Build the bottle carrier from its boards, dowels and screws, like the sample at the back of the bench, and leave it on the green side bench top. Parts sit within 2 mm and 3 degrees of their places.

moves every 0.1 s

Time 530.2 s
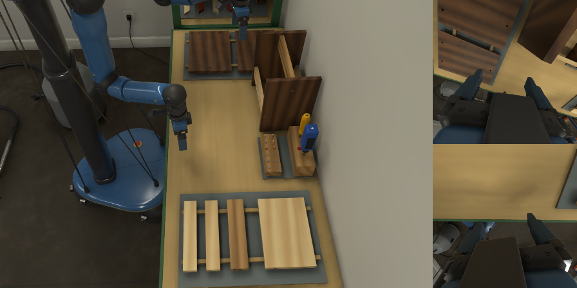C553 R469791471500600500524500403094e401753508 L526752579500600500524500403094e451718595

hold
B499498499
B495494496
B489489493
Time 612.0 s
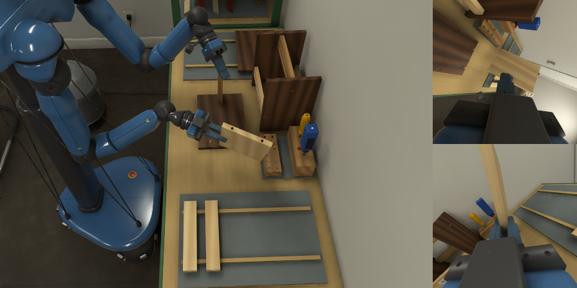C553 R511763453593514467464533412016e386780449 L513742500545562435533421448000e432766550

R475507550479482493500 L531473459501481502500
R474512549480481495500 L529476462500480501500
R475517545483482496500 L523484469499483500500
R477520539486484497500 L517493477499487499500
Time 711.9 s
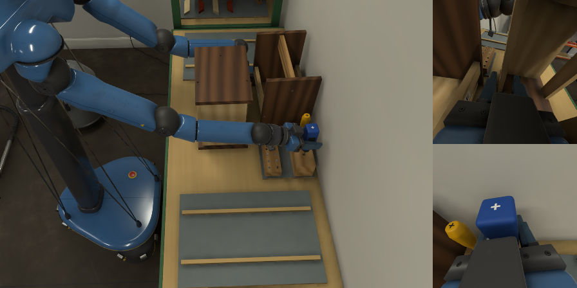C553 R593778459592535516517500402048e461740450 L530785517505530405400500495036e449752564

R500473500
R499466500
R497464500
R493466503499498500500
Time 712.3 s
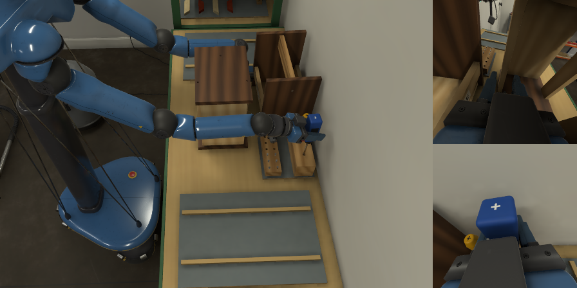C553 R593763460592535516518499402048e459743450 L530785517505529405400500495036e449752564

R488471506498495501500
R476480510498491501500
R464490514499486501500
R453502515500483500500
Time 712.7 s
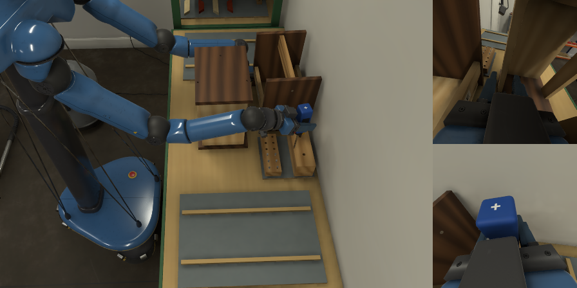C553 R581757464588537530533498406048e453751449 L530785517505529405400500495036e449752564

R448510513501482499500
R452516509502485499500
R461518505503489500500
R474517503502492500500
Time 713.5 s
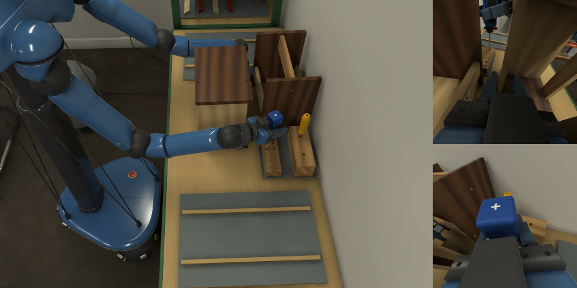C553 R560768468579535550553500415048e435765445 L530785517505530405400500495036e449752564

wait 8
R499498500
hold
R499498500
hold
hold
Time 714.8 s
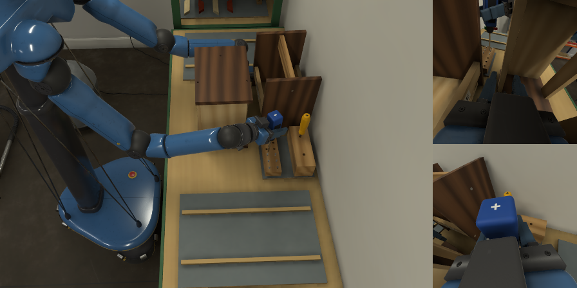C553 R560768468579535550553500415048e435765445 L530785517505530405400500495036e449752564

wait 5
R498499500 L499499496
R498500500 L500499491
R498502500 L500499485
R499503500 L500499480
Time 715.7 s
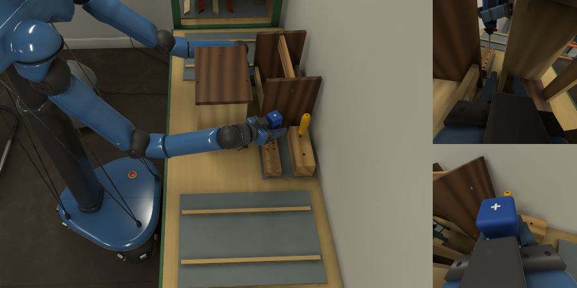C553 R559768468579535549553500415048e435765445 L530785514505529405400500495036e449752563

R499503500501500499500 L500499478499500499500
R498503500 L501499481
R498503500 L500499487500500500500
R499502500 L500499493500500500464
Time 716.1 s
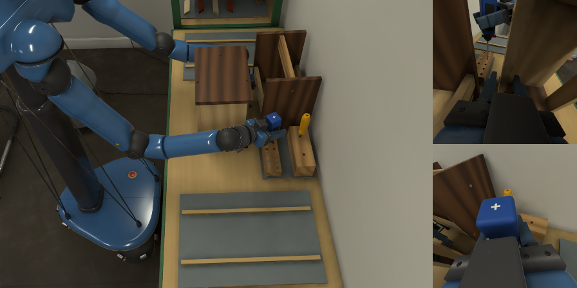C553 R559770468580534550553500415047e434766445 L530785505505529404400500495036e449752559

R499503500
R499504500
hold
R500503500
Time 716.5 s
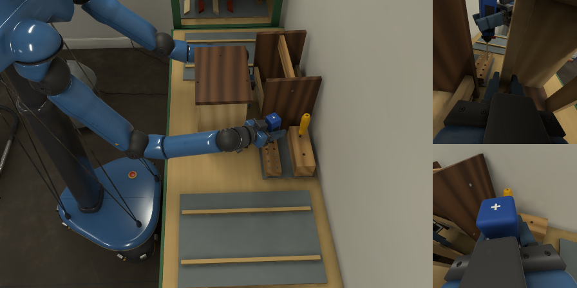C553 R559771468580534550553500415047e434766445 L530785504505529404400500495019e449752559

hold
hold
R500501500
R500499500
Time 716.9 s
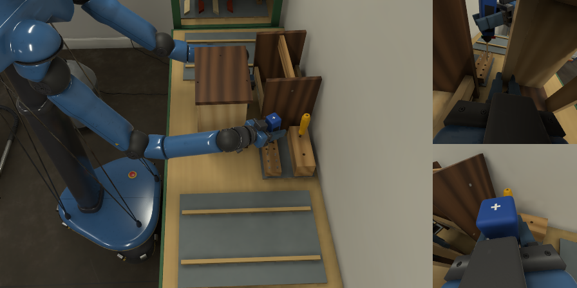C553 R559771468580534550553500415047e434766445 L530785504505529404400501495015e449752559

R500493500
R500486501
R500477501
R498471501499500499500
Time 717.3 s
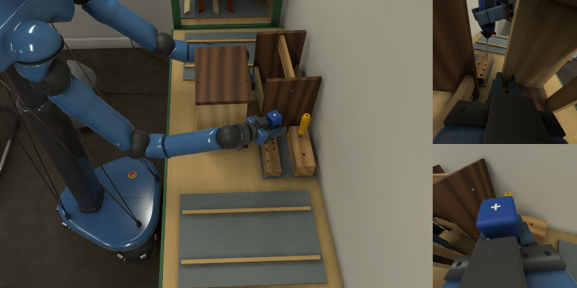C553 R559766468580534550553500415047e435765445 L530785504505529404400500495015e449752559

R498464503499498497500
R497459507499497494500
R496453511498495491500
R495448515497494490500
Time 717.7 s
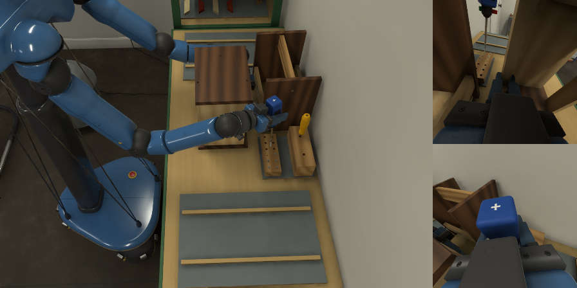C553 R558749471580529553556494418047e438764445 L530785504505529404400500495015e449752559

R493446518497492490500
R492445520497492490490
R491445521497492492500
R489446522497491494500
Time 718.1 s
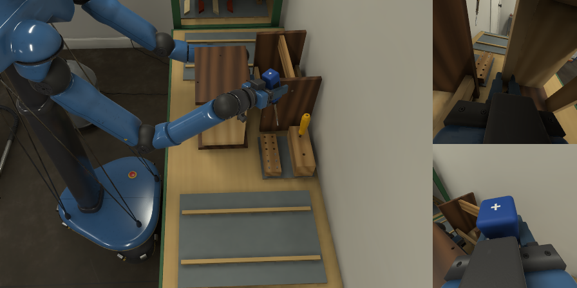C553 R555725480577521560564481425046e444759447 L530785504505529404400500495015e449752559

R486449524497491496500
R484451526498492498500
R481455530499493502500
R478461533499495505500
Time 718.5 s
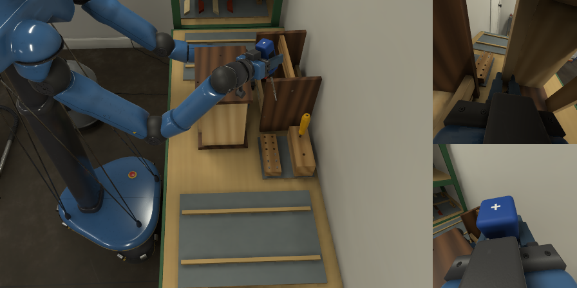C553 R549706489571520568571477433046e453750450 L530785504505529404400500495015e449752559

R477471535501498510500
R478482535502500513500
R482494530503502513500
R486504523503503512500
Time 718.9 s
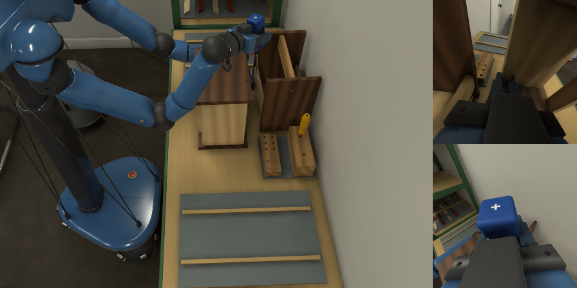C553 R539696506565531570575492434046e457745459 L530785504505528404400500495015e449752559

R491510514503503508500
R495512506502502504500
R498510502
R499506500
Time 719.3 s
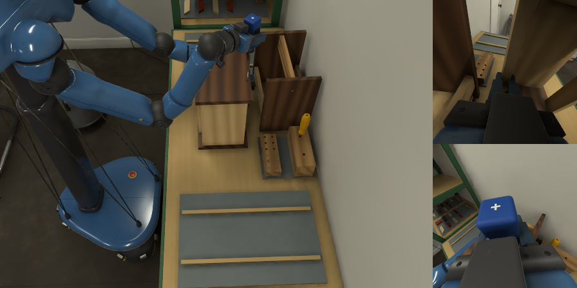C553 R536700510564534568573500431046e454747462 L530785504505529404400500495015e449752559

R500502500
hold
hold
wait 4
R499500500500500501500
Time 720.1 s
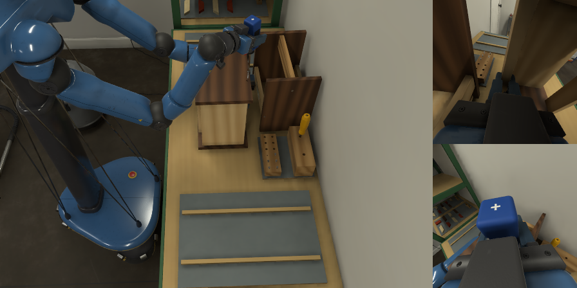C553 R536702510564534569573500432046e454748462 L530785504505529404400500495015e449752559

R499502500 L500500499
R499504499
R499506499 L501500499
R499508499
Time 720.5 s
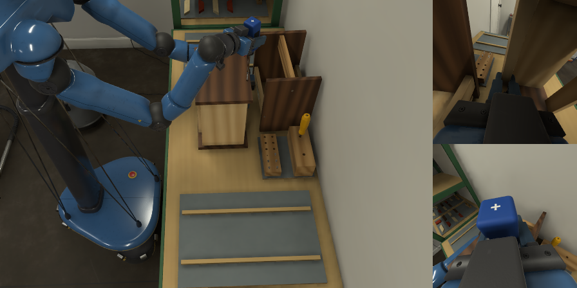C553 R536704510564534569573500432046e453749461 L530785504505529404400500495015e449752559

R499509500
R499509500
R500510500
R500510500
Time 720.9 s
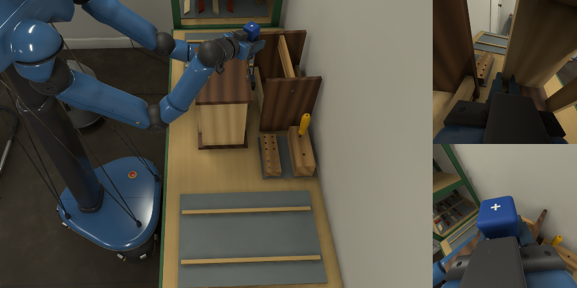C553 R536708510564534569573500432046e451751461 L531785504505529404400500495015e450752559

R500508499
R500508500
R501509500
R501509500499499502500
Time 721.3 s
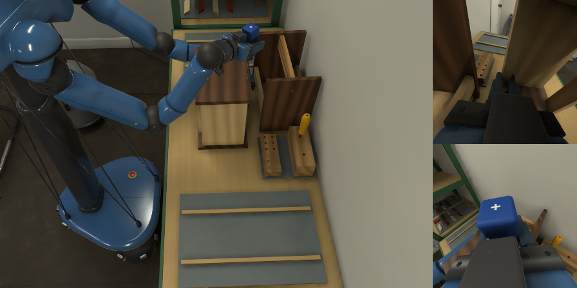C553 R536708510564534569573499432046e450752461 L530785504505529404400501495015e449752559

R502510500
hold
R502510500
hold
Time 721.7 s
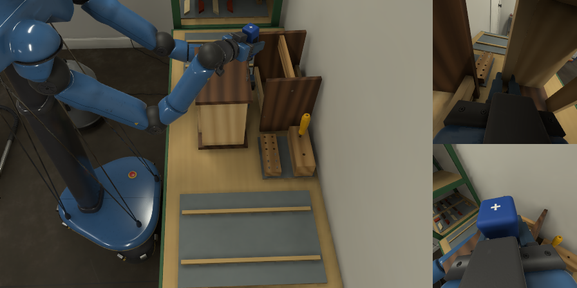C553 R536709510564534569574499433046e450752460 L530785504505529404400501495015e450752559

R502510500
hold
hold
hold
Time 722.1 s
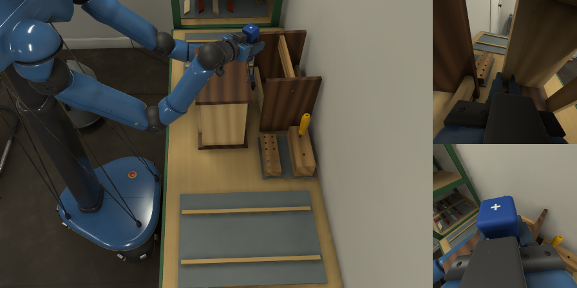C553 R536709510564534569574499433046e450752460 L530785504505529404400501495015e450752559

hold
hold
hold
hold
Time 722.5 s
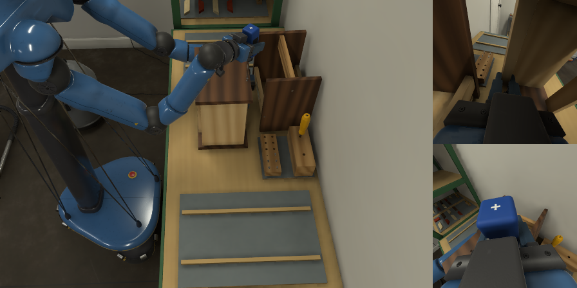C553 R536709510563534569574499433046e450752460 L530785504505529404400501495015e450752559

R502509501
R501511501
R501513500
R502516500
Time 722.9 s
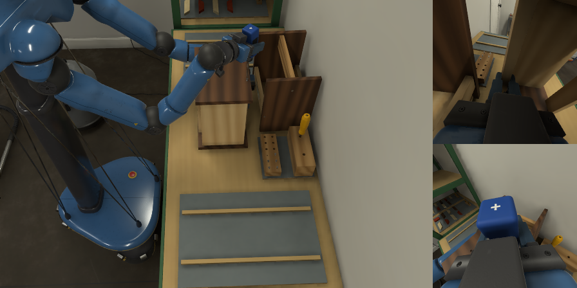C553 R535710510564534569574499433046e450753460 L530785504505529404400501495015e450751559

R503516500500501502500
R503517501
hold
R503517501
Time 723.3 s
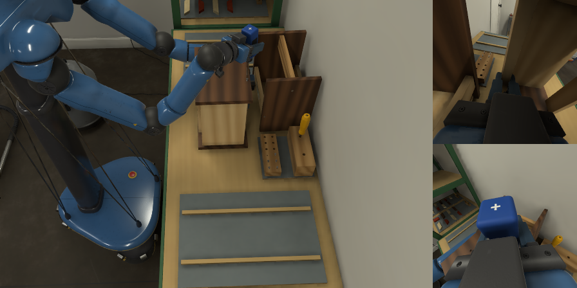C553 R535710510564533569574498433046e449753460 L530785504505529404400501495015e450751559

hold
R504517501
R504517501
hold
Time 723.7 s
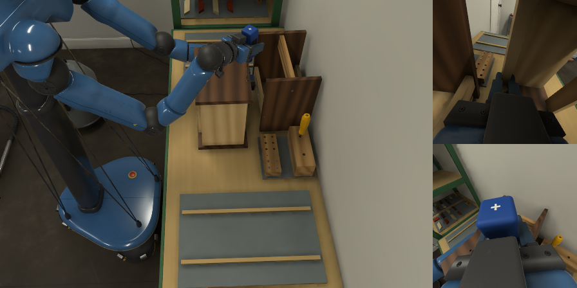C553 R535710510564533569574498433046e449753460 L530785504505529404400501495015e450751559

hold
R503517500
hold
R504517501
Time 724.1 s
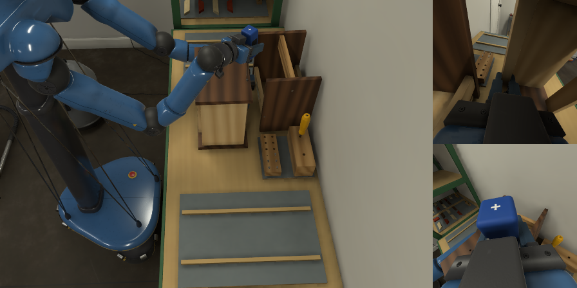C553 R535711510564533570574498433046e449754460 L530785504505529404400501495015e450751559

R504517501
hold
hold
R504517501
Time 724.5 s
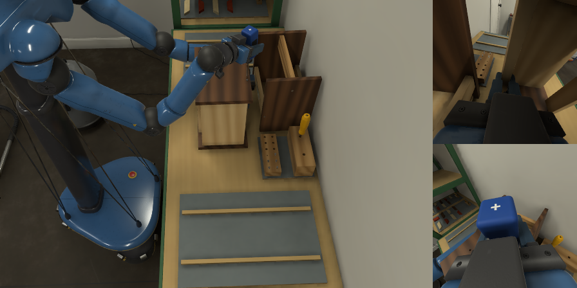C553 R535711510564533570574498433046e449754460 L530785504505529404400501495015e450751559

hold
R503517501
hold
hold
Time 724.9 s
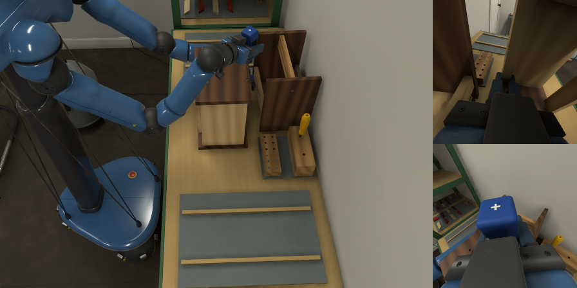C553 R535711510564533570574498433046e448754460 L530785504504529404400500496015e450751559

R504517501
hold
R503517501
hold
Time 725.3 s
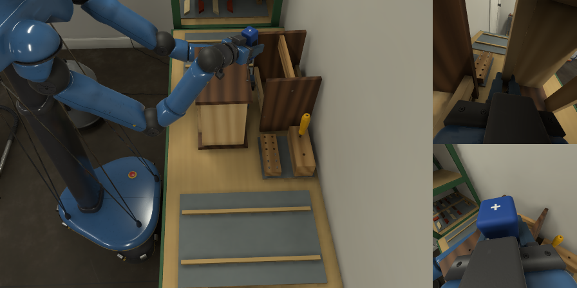C553 R535712510564533570574498433046e448754460 L530785504504529404400500496015e450751559

R503517501
hold
hold
R503517501
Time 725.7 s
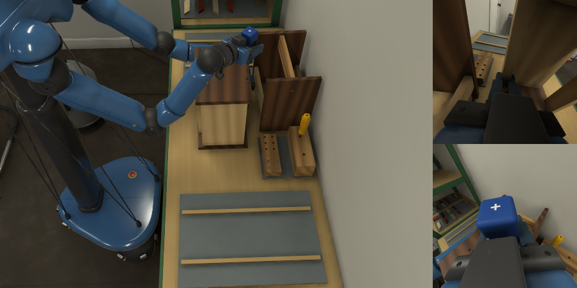C553 R535712510564533570574498433046e448754460 L530785504504529404400500496015e450751559

hold
R503517500
hold
R504517501
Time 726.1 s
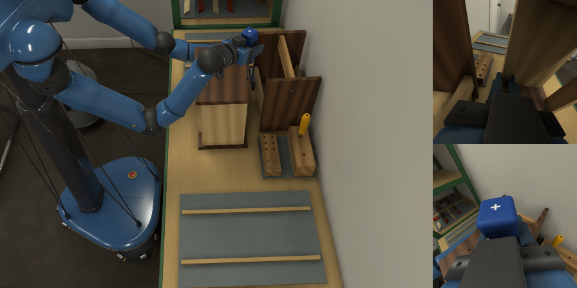C553 R535712510564533570574498433046e448754460 L530785504504529404400500496015e450751559

hold
R503518501
hold
hold
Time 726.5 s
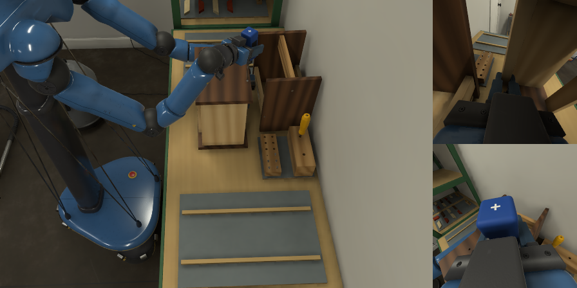C553 R535712510563533570575498434046e448754460 L530785504504529404400500495015e450751559

R504518500
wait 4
R504516501
R504512501 L500500500500499500521
R503505500
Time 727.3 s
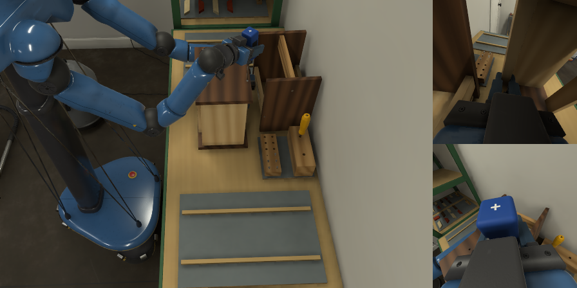C553 R535712510563534570575498434046e448754460 L530785504505529404400500495015e450751559

R503497500
R502487499500503501500
R502479497499502499500 L500500500
R506484491498502494500
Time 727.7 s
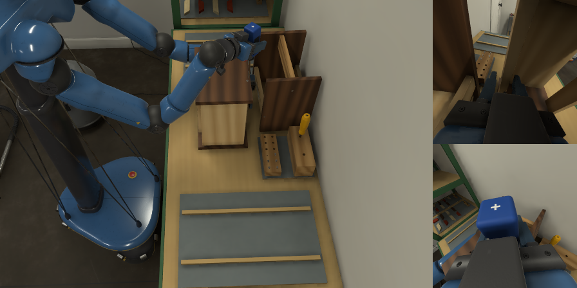C553 R537708509564535568573499431046e451751461 L531785504505529404400500495036e449752559

R511495484497503491500
R517513477497504489500 L499500504
R522527471497504488500 L499500509
R522537468500502491500 L498501518
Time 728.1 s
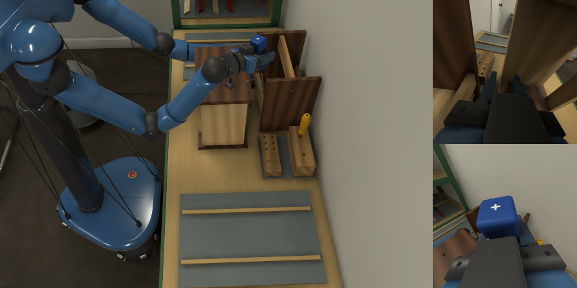C553 R546715498573526563568484428046e448755457 L530785507505529404400500495036e449752559

R520542468504501495500 L497501528
R517544467507501500500 L495500539
R516544466507502504500 L493500547
R515545464506504507500 L491500553500499500500
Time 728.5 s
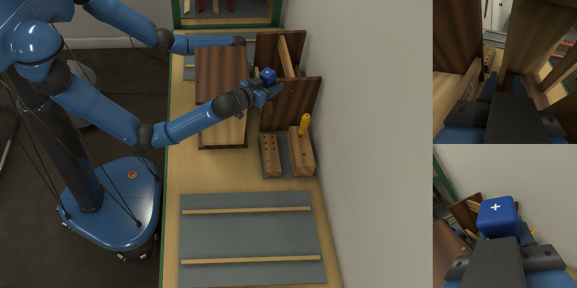C553 R554734483574521564566492425046e441761449 L528785525506529405400500494036e448753567

R513545463504506508500 L490499557500498500500
R511545462501507508500 L490500558500497500500
R509545463499508508500 L490499557500495500500
R506542468497508507500 L486499552501493500500
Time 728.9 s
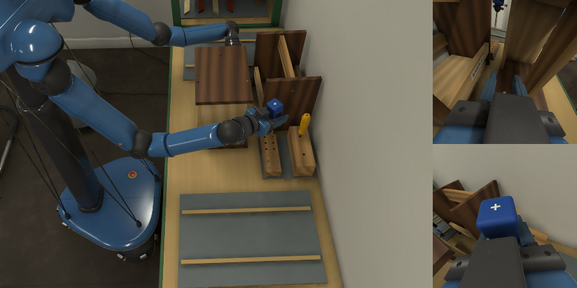C553 R559755467578529556558501419046e438763443 L524785550512529405401500487036e444754578

R503537474496507505500 L479500546501493500500
R501529482497504504500 L469500533501493500500
R500520490499502502500 L460499518502493501500
R499511496499501501500 L452499503502493501500
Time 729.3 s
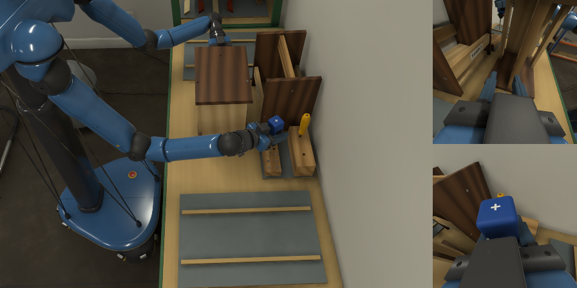C553 R560767460579535550554500416046e436764442 L510785563522532408403500476036e429764580

R499506499 L447499493501494501500
L447499486500495500500
R499499500 L450500481499497500500
L460500473497503500500
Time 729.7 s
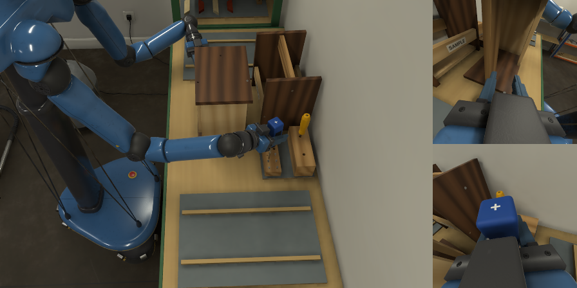C553 R559768460579535550554500416046e436764442 L488785557528533410405500470036e405776570

L472500464497509499500
L487501455498513499500
L498501449498515499500
L504500447499513500500
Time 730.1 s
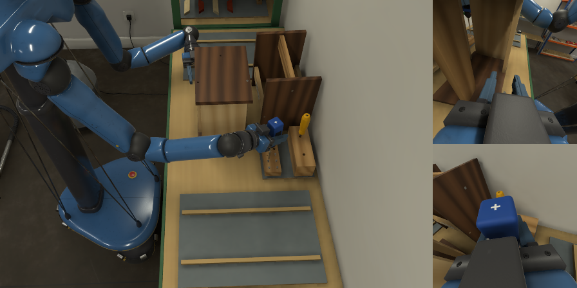C553 R559768460579535550553500415046e436765442 L483785536511530405401500488036e401778564

L505499448500509500500
L505499454500505500500
L504499463
L503500474
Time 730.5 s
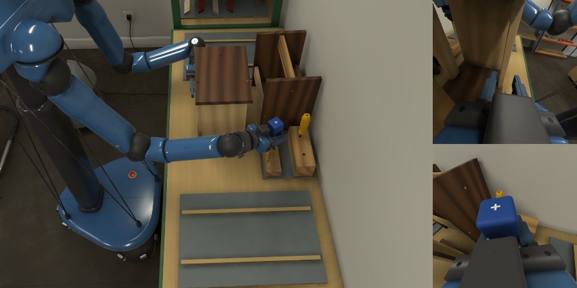C553 R559768460579535550553500415046e436765442 L485785518505530405400500495036e404777561

L501500484
L501500492
hold
hold
hold
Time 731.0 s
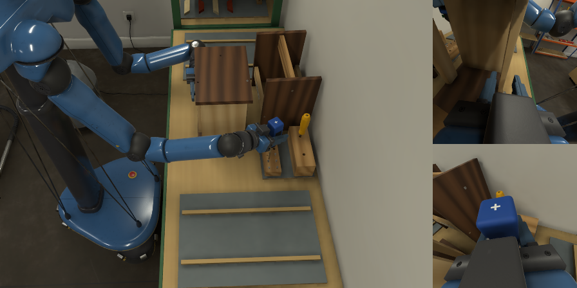C553 R559768460579535550553500416046e436765442 L485785515505530405400500495036e404777560

hold
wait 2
R499500500 L499499496
R499501500 L500499491
R499502500500501500500 L500500485499500500500
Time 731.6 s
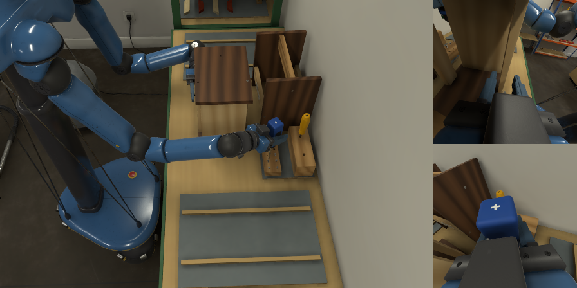C553 R559768460579535550553500416046e435765442 L485785514505530405400500495036e404777559

R499503500 L501500480
R499503501 L501499480
R499503501 L501499482
R499503500 L500499488
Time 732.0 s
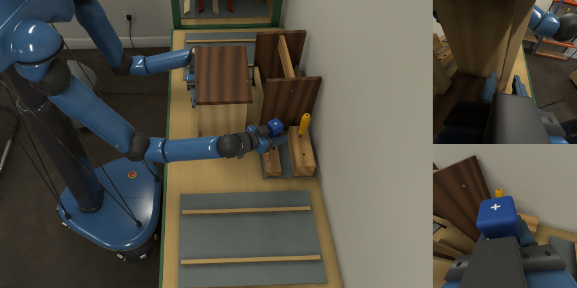C553 R559770460580535549553500415046e435765442 L486785505505529404400500495036e404777558

R499503500500500499500 L500499493500500499464
R499503500
R499504500
R499505500500500501500
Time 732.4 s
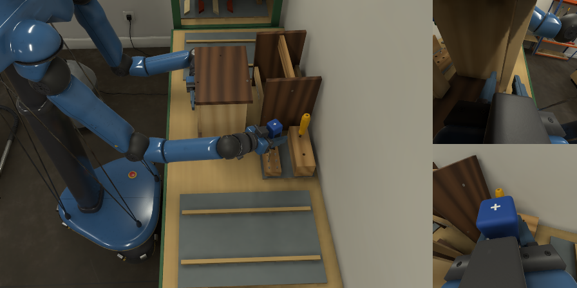C553 R559770460580534549553499415046e434765442 L486785503505529404400501495036e404777557

L500501500
hold
hold
R500502500
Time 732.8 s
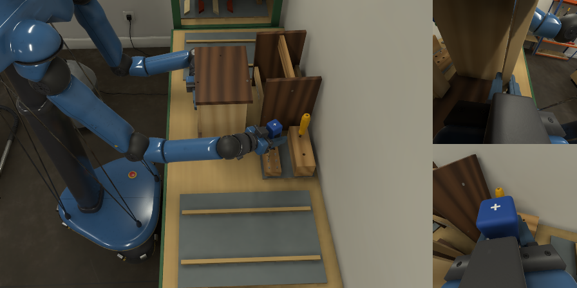C553 R559771460580534549553500415046e434765442 L486785503505529404400501495015e404777557

R500499500
R500493500
R500486500
R500477500 L500501500500500500500
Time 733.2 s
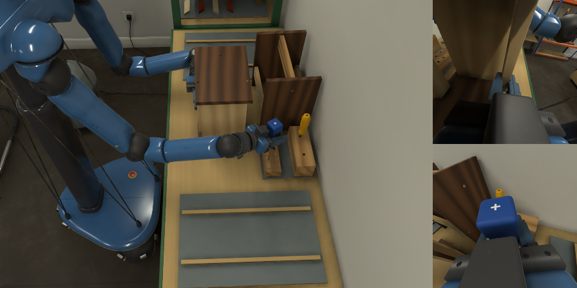C553 R559768460580535549553500415046e435765442 L486785503505529404400500495015e404778557

R498472502499499499500
R494466505498498498500
R489462509496497497500
R482459514494495496500
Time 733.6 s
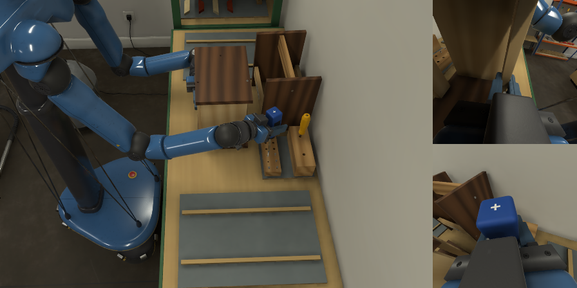C553 R557757462579534550554497416046e436764443 L486785503505529404400500495015e404777557

R477457518492493494500
R473455518492493493500
R471453517493494493500
R469452514494496494500
